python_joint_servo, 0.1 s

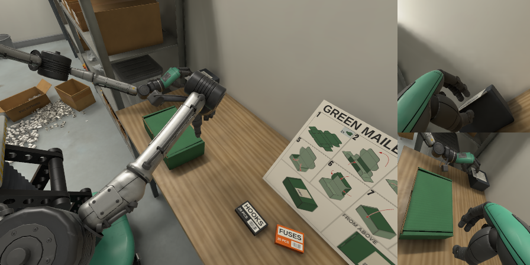R joints 65 51 -55 86 91 -69 -37, 557 -211 975, 2 -3 -100, 47 88 -2, 34, tips 15 23 125, 24 71 126, 6 71 125, -10 40 66, -21 39 60. L joints 50 21 -66 53 -74 -42 131, 736 164 879, 86 5 -50, -50 -1 -87, 24, tips 15 -27 124, 24 -66 125, 6 -66 125, -10 -40 66, -21 -39 59. Torso joints 289. Base. Camera 338 -581 1394, 36 60 -72, 86 -51 1
right.servo_j([1.135, 0.887, -0.952, 1.502, 1.580, -1.211, -0.643])
right.gripper.move(0.034)
right.move_thumb(0.015, 0.023, 0.125)
right.move_index(0.024, 0.071, 0.126)
right.move_middle(0.006, 0.071, 0.125)
right.move_ring(-0.010, 0.040, 0.066)
right.move_little(-0.021, 0.039, 0.060)
left.servo_j([0.867, 0.359, -1.152, 0.919, -1.296, -0.736, 2.279])
left.gripper.move(0.024)
left.move_thumb(0.015, -0.027, 0.124)
left.move_index(0.024, -0.066, 0.125)
left.move_middle(0.006, -0.066, 0.125)
left.move_ring(-0.010, -0.040, 0.066)
left.move_little(-0.021, -0.039, 0.059)
torso.move(0.289)
base.move(0.000, 0.000, 0.000)

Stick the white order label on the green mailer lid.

right.move_thumb(0.014, 0.022, 0.124)
right.move_index(0.024, 0.071, 0.125)
left.servo_j([0.868, 0.360, -1.151, 0.921, -1.295, -0.735, 2.276])
left.gripper.move(0.016)
left.move_thumb(0.015, -0.031, 0.124)
left.move_index(0.024, -0.063, 0.125)
left.move_middle(0.006, -0.061, 0.125)
